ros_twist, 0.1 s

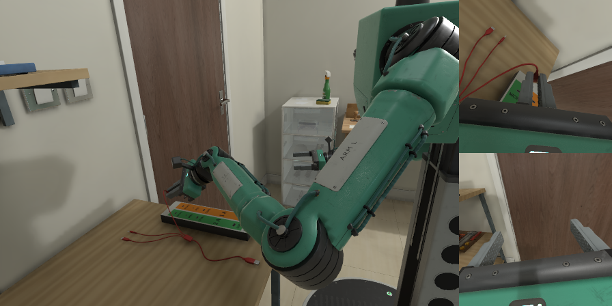R 330 -349 22, 99 9 -7, 9 -99 11, 110. L 681 167 112, 82 -10 -57, 20 -88 44, 9. Base. Camera 276 839 517, 28 -89 -35, -96 -27 -6

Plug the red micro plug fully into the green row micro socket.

right_twist: {linear: {x: 0.000, y: 0.000, z: 0.000}, angular: {x: 0.00, y: 0.00, z: 0.00}}
right_gripper: {position: 0.110}
left_twist: {linear: {x: -0.033, y: -0.017, z: -0.057}, angular: {x: 1.24, y: -0.47, z: -0.79}}
left_gripper: {position: 0.000}
cmd_vel: {linear: {x: 0.000, y: 0.000}, angular: {z: 0.00}}
